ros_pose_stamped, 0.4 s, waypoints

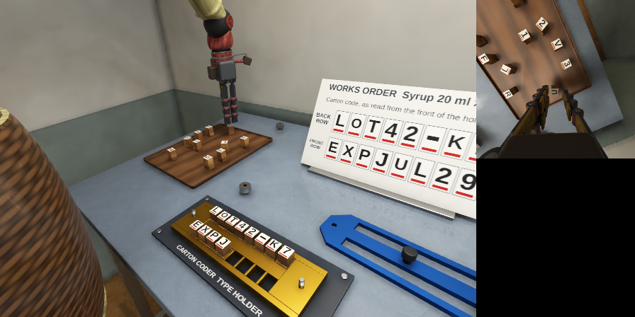R 744 -123 73, 0 0 -100, 75 66 0, 30. Base. Camera -24 -451 370, 81 33 -49, 32 -94 -9
pose: {position: {x: 0.7441, y: -0.1234, z: 0.0733}, orientation: {x: -0.415, y: -0.910, z: 0.000, w: 0.002}}
gripper: {position: 0.0303}
base: {forward: 0.0000, left: 0.0000, turn_left: 0.000}

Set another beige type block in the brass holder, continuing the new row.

pose: {position: {x: 0.7440, y: -0.1246, z: 0.0522}, orientation: {x: -0.415, y: -0.910, z: -0.001, w: 0.000}}
base: {forward: 0.0002, left: -0.0004, turn_left: 0.000}
